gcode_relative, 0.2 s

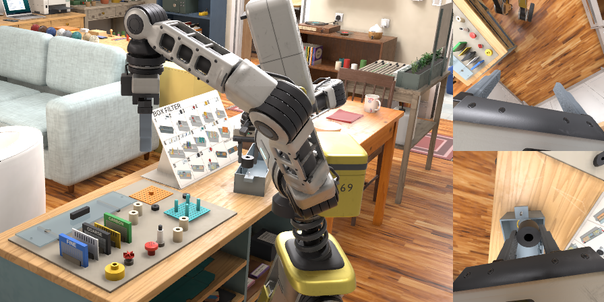R 45 -587 128, 0 0 -100, 98 -18 0, 43. L 392 243 512, 0 0 -100, 0 100 0, 110. Base. Camera 382 1289 878, -13 -93 -35, -99 12 5

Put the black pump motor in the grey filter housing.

T1 G91 G1 X-18.9 Y-16.9 Z-32.1 A0.0 B0.0 C0.0 S33.2
